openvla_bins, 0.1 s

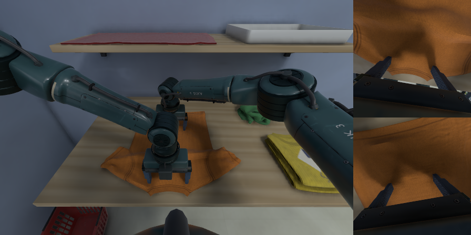R -24 44 611, 0 67 75, 100 0 0, 104. L -27 191 425, 0 79 61, 100 0 -1, 105. Base. Head 0 38. Camera 1206, 0 -79 -62

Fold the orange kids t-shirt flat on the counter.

128 128 130 128 128 128 242 127 129 126 128 128 128 243 128 128 128 128 128
